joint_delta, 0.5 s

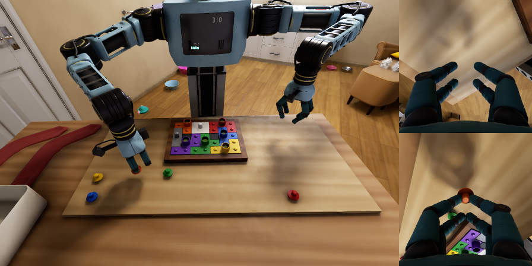R joints 79 45 -86 86 -95 85 9, 526 -224 75, -2 4 -100, -85 -53 0, 10, tips 19 -12 131, 19 14 130, -19 8 129, -19 -8 129. L joints 98 80 -103 131 -93 87 -83, 356 293 118, -3 3 -100, -68 -73 0, 28, tips 19 22 131, 19 -22 131, -19 -22 131, -19 22 131. Torso joints 676. Base. Camera 881 -23 522, -74 -3 -67, 0 100 -4

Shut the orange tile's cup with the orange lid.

R503545506754493528708490t500504498i500494498m500499500r500501499 Lt500501500i500500500m500500500r500500500 B500500500
